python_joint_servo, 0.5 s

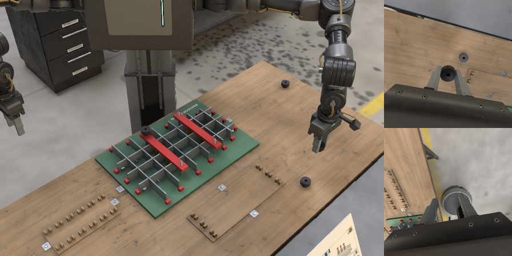R joints 112 57 -120 124 -74 4 -162, 420 -379 204, 0 0 -100, -70 -72 0, 50. L joints 101 72 -119 90 -71 3 -30, 437 585 135, 1 1 -100, 67 -74 0, 32. Torso joints 835. Base. Camera 1426 159 1124, -74 1 -68, 1 100 1
right.servo_j([1.953, 0.997, -2.095, 2.161, -1.292, 0.063, -2.821])
right.gripper.move(0.050)
left.servo_j([1.766, 1.255, -2.083, 1.567, -1.238, 0.054, -0.532])
left.gripper.move(0.032)
torso.move(0.835)
base.move(0.000, 0.000, 0.000)

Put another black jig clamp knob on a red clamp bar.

right.servo_j([1.954, 0.998, -2.095, 2.159, -1.292, 0.064, -2.823])
left.servo_j([1.747, 1.065, -2.033, 1.939, -1.253, -0.031, 0.010])
left.gripper.move(0.000)
